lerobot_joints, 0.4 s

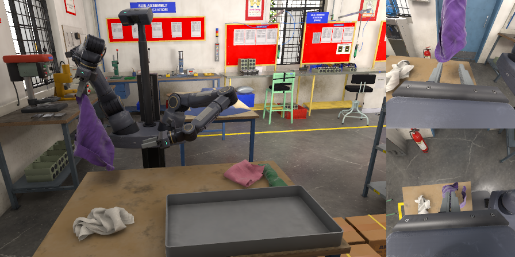R joints -8 21 23 72 131 -109 -68, 456 -242 476, 0 -42 -91, -100 0 0, 2. L joints 46 63 53 107 19 37 -117, 444 18 218, 1 -98 -21, -100 -1 0, 40. Torso joints 580. Base. Camera 1581 164 665, -95 7 -32, 9 100 -3
{"right_j1.pos": -7.7, "right_j2.pos": 21.1, "right_j3.pos": 22.8, "right_j4.pos": 71.5, "right_j5.pos": 131.3, "right_j6.pos": -109.2, "right_j7.pos": -67.5, "right_grip.pos": 2, "left_j1.pos": 46.4, "left_j2.pos": 63.1, "left_j3.pos": 52.7, "left_j4.pos": 107.0, "left_j5.pos": 19.2, "left_j6.pos": 37.4, "left_j7.pos": -116.8, "left_grip.pos": 36, "t1.pos": 580.1, "forward.pos": 0.0, "left.pos": 0.0, "turn_left.pos": 0.0}

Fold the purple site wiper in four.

{"right_j1.pos": -7.6, "right_j2.pos": 21.1, "right_j3.pos": 22.8, "right_j4.pos": 71.5, "right_j5.pos": 131.3, "right_j6.pos": -109.3, "right_j7.pos": -67.6, "right_grip.pos": 0, "left_j1.pos": 46.4, "left_j2.pos": 63.1, "left_j3.pos": 52.7, "left_j4.pos": 107.0, "left_j5.pos": 19.2, "left_j6.pos": 37.4, "left_j7.pos": -116.8, "left_grip.pos": 36, "t1.pos": 580.1, "forward.pos": 0.0, "left.pos": 0.1, "turn_left.pos": 0.0}
